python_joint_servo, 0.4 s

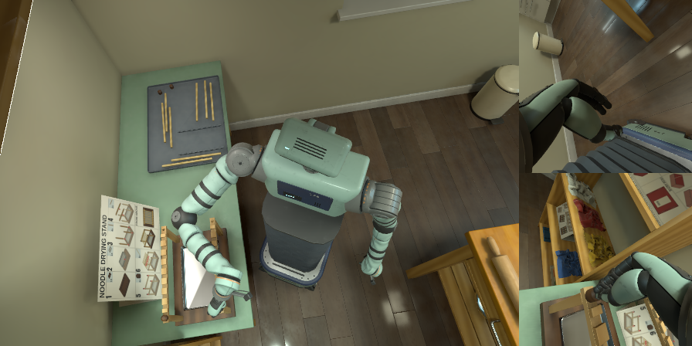R joints 53 41 -48 108 74 -124 121, 498 -152 1062, 0 0 -100, 94 -34 1, 0, tips 10 34 104, 17 37 103, 4 40 103. L joints -12 16 -10 46 38 -68 148, 38 355 555, 5 -40 -91, 79 -55 29, 30, tips 13 -18 104, 17 -61 105, 3 -60 105. Torso joints 370. Base. Camera 457 67 2300, -36 -21 -91, -37 93 -6
right.servo_j([0.932, 0.708, -0.837, 1.887, 1.286, -2.164, 2.118])
right.gripper.move(0.000)
right.move_thumb(0.010, 0.034, 0.104)
right.move_index(0.017, 0.037, 0.103)
right.move_middle(0.004, 0.040, 0.103)
left.servo_j([-0.209, 0.285, -0.167, 0.801, 0.663, -1.192, 2.588])
left.gripper.move(0.030)
left.move_thumb(0.013, -0.018, 0.104)
left.move_index(0.017, -0.061, 0.105)
left.move_middle(0.003, -0.060, 0.105)
torso.move(0.370)
base.move(0.000, 0.000, 0.000)

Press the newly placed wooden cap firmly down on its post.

right.servo_j([0.947, 0.714, -0.832, 1.898, 1.333, -2.201, 2.141])
right.move_thumb(0.013, 0.031, 0.104)
right.move_index(0.018, 0.047, 0.106)
right.move_middle(0.004, 0.050, 0.105)
left.servo_j([-0.213, 0.286, -0.166, 0.810, 0.664, -1.196, 2.590])
